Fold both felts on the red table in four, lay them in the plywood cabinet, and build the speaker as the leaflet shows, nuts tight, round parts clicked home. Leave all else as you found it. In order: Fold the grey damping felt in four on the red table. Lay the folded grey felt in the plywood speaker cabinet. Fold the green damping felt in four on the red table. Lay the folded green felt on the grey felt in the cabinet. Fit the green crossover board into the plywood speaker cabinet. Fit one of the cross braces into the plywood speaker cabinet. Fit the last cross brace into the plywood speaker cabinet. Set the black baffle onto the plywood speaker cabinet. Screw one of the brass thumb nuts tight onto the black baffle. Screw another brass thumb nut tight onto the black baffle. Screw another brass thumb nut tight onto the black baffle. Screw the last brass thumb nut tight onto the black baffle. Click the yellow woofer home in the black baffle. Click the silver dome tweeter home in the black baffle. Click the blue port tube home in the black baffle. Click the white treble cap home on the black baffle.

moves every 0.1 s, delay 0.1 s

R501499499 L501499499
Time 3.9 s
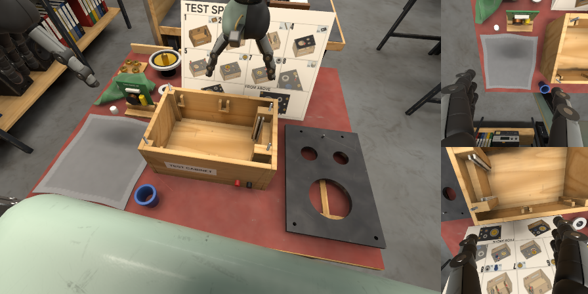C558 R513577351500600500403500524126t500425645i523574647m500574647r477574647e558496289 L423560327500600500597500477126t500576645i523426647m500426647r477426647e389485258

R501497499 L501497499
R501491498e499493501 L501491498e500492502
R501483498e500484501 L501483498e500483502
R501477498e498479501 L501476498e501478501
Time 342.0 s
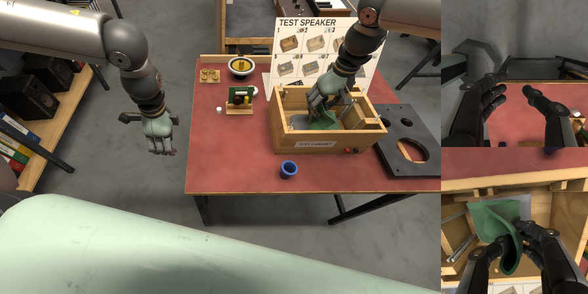C558 R581620358500600500400500500005t500492643i523507645m500515647r477510644e606527290 L460625330500600500506500600026t500523645i523479647m500478647r477479647e394526316

R494487498
R492485498
R491484499r500498499e490488502
R492486499e488484501
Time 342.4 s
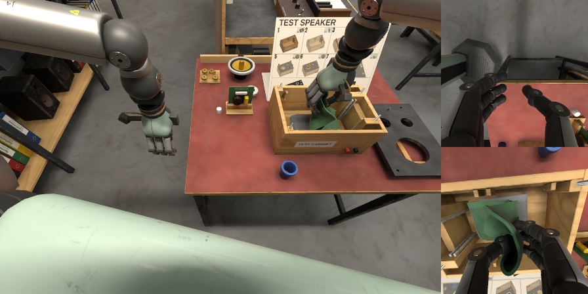C558 R579615358500600500400500501005t500492643i523507645m500515647r477510644e605524290 L460625330500600500506500600026t500523645i523479647m500478647r477479647e394526316

R493487499
R493488498
R493488498
R494489498
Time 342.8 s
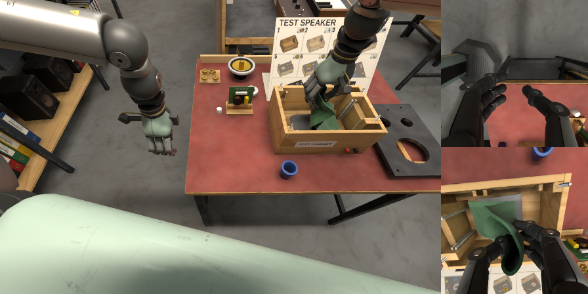C558 R575610358500600500400500500005t500492643i523507645m500515647r477509644e602519290 L460625330500600500506500600026t500523645i523479647m500478647r477479647e395526316

R494490499
R494491499
R494491499
R495492498e492493501
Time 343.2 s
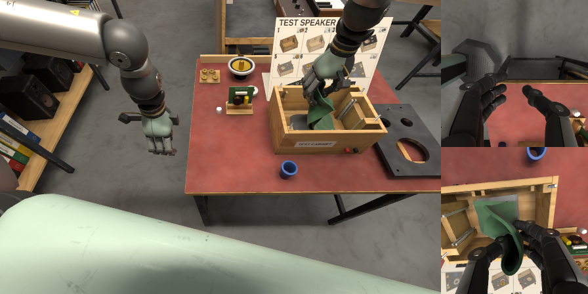C558 R573606358500600500400500501005t500492643i523507645m500515647r477509644e600517290 L460625331500600500506500600026t500523645i523479647m500478647r477479647e394526316

R496494498e491491501
R497496499e492493501
hold
hold
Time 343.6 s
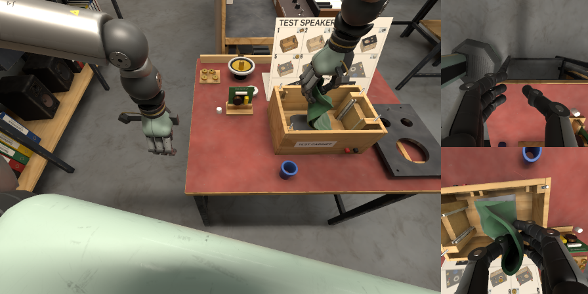C558 R571604358500600500400500501005t500492643i523507645m500515647r477509644e597514290 L460625331500600500506500600026t500523645i523479647m500478647r477479647e394526316

hold
hold
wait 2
R499499499
R497499499
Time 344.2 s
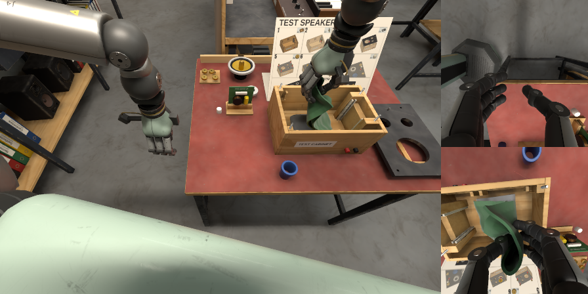C558 R571603358500600500400500501005t500492643i523507645m500515647r477509644e597513290 L460625331500600500506500600026t500523645i523479647m500478647r477479647e394526316

R495499500
R494499500
R493499501
R493499501
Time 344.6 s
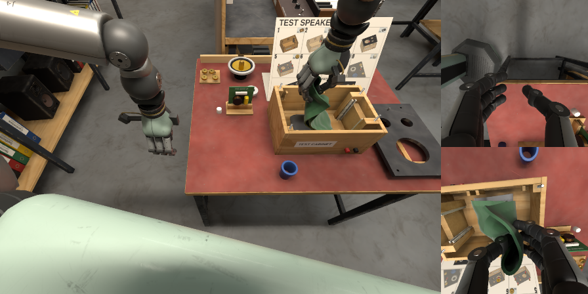C558 R568603359500600500400500501005t500492643i523507645m500515647r477509644e596513290 L460625331500600500506500600026t500523645i523479647m500478647r477479647e394526316

R493499500
R494500500
R495500500
R496499500
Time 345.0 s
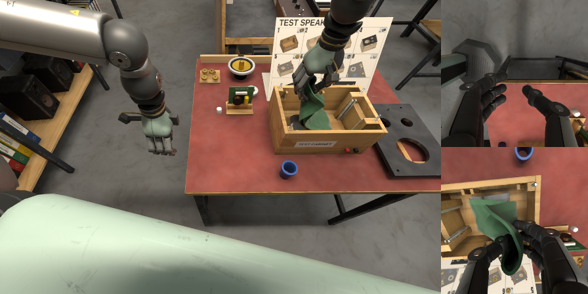C558 R565603360500600500400500501005t500492643i523507645m500515647r477509644e594514291 L460625331500600500506500600026t500523645i523479647m500478647r477479647e394526316

hold
hold
hold
hold
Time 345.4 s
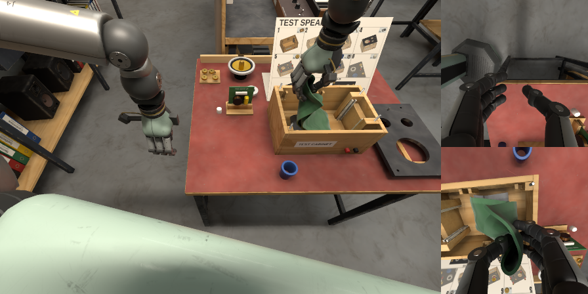C558 R564603360500600500400500501005t500492643i523507645m500515647r477509644e593514292 L460625330500600500507500600026t500523645i523479647m500478647r477479647e394526316

R499502499
R498505499
R497508499
R497510500
R498511500
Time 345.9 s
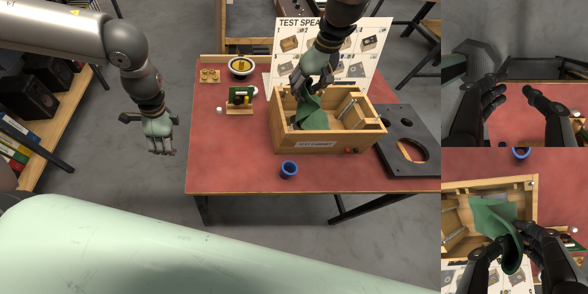C558 R563606360500600500400500501005t500492643i523507645m500515647r477509644e593515293 L460625331500600500506500600026t500523645i523479647m500478647r477479647e394526316

R499511500
R500511500
R500510500
R501510500
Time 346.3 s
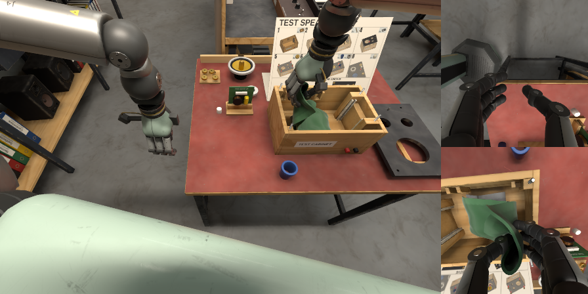C558 R563611361500600500400500500005t500492643i523507645m500515647r477509644e593518294 L460625330500600500506500600026t500523645i523479647m500478647r477479647e394526316

R502510499
R504510499
R506510500
R507510500
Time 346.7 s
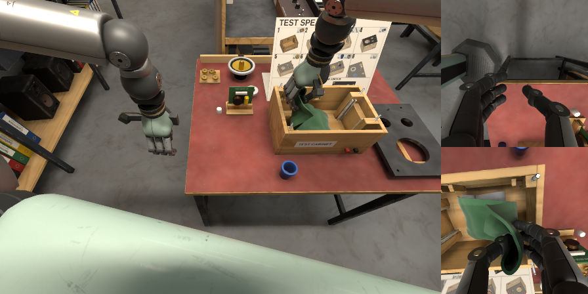C558 R563616361500600500400500500005t500492643i523507645m500515647r477509644e593521295 L460625330500600500506500600026t500523645i523479647m500478647r477479647e394526316

R508510499
R507507499
R505504499
R503502499
